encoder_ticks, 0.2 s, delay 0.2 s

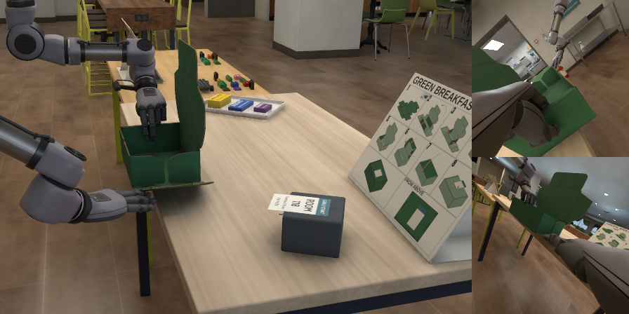R joints -35 27 89 110 -36 -96, 197 -272 787, 18 34 -92, 79 52 34, 28, tips 55 104 74, 30 140 101, 5 153 102, -20 145 97, -45 124 84. L joints -5 4 92 57 -87 -93, 334 129 852, 3 -28 -96, 1 96 -28, 5, tips 16 -35 123, 21 -56 125, 5 -55 126, -12 -44 55, -28 -40 51. Torso joints 628. Base. Camera 157 -1343 1345, 26 90 -35, 96 -28 1
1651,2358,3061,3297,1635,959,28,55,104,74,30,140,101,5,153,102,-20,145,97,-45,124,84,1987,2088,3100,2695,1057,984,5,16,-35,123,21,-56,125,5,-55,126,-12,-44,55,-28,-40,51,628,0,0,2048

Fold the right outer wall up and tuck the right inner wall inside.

1661,2422,3155,3201,1517,1053,28,55,104,74,31,143,97,5,153,102,-20,145,97,-44,124,84,1991,2082,3072,2686,1060,979,0,17,-46,120,21,-50,123,5,-48,122,-12,-43,56,-27,-40,51,627,0,0,2048
